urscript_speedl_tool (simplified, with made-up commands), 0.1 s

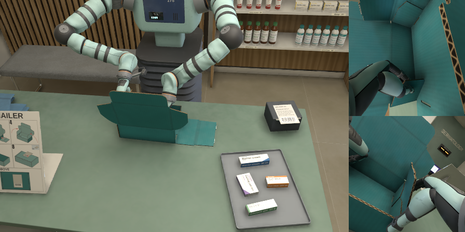R -244 888 1068, 8 93 -37, -34 -32 -89, 81, tips 12 -12 103, 17 89 104, 3 90 106. L -71 927 955, 30 86 -41, 80 1 60, 0, tips 10 -33 104, 17 -42 105, 3 -42 105. Base. Camera 967, -3 67 75, 100 4 0

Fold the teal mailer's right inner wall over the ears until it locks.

right: speedl(in_tool([0.046, -0.009, 0.005, 0.03, -0.01, -1.00]), a=5)
right: rq_move(1)
right: set_thumb([0.000, 0.000, 0.000])
right: set_index([0.007, 0.009, -0.001])
right: set_middle([0.000, 0.000, 0.000])
left: speedl(in_tool([0.003, -0.003, -0.002, 0.00, 0.00, 0.00]), a=5)
left: rq_move(255)
left: set_thumb([0.000, 0.000, 0.000])
left: set_index([0.000, 0.000, 0.000])
left: set_middle([0.000, 0.000, 0.000])
set_base([0.000, 0.000, 0.00])
